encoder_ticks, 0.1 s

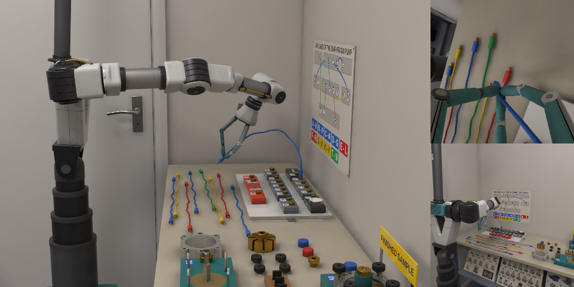R joints 98 -5 -122 38 -41 92 -131, 559 129 89, -43 10 -90, 87 -22 -44, 2, tips 0 -12 198, 5 0 201, -6 1 200. Torso joints 310. Base. Camera 350 -1933 583, 8 97 -21, 100 -8 0
3168,1989,658,2477,1582,3095,559,2,0,-12,198,5,0,201,-6,1,200,310,0,0,2048

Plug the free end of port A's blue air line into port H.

3274,2010,637,2615,1472,2945,650,6,0,-5,197,-10,-6,194,10,-6,194,310,0,0,2048
